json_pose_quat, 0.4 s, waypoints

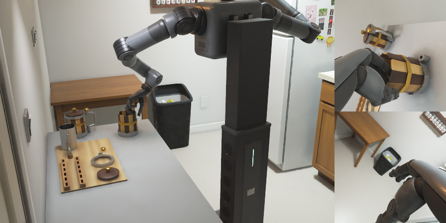R 374 -478 1343, 0 0 -100, 100 0 0, 96, tips 17 -13 122, 29 106 123, 6 107 125, -18 107 121. L 384 346 935, -34 24 -91, -55 -83 -1, 21, tips 16 -29 124, 25 -66 125, 6 -65 124, -13 -40 64. Base. Camera -1295 1072 1603, 82 -45 -34, -49 -87 -3
{"right": {"position": [0.374, -0.478, 1.343], "rotation": [0.000, -0.707, -0.707, 0.000], "gripper": 0.096, "thumb": [0.017, -0.013, 0.122], "index": [0.029, 0.106, 0.123], "middle": [0.006, 0.107, 0.125], "ring": [-0.018, 0.107, 0.121]}, "left": {"position": [0.384, 0.346, 0.935], "rotation": [0.066, -0.936, 0.281, 0.203], "gripper": 0.021, "thumb": [0.016, -0.029, 0.124], "index": [0.025, -0.066, 0.125], "middle": [0.006, -0.065, 0.124], "ring": [-0.013, -0.040, 0.064]}, "base": [0.000, 0.000, 0.000]}

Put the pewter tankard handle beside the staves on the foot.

{"right": {"position": [0.374, -0.478, 1.342]}, "left": {"position": [0.384, 0.346, 0.937], "rotation": [0.061, -0.935, 0.282, 0.205], "thumb": [0.016, -0.028, 0.124], "middle": [0.006, -0.066, 0.124], "ring": [-0.013, -0.040, 0.067]}}
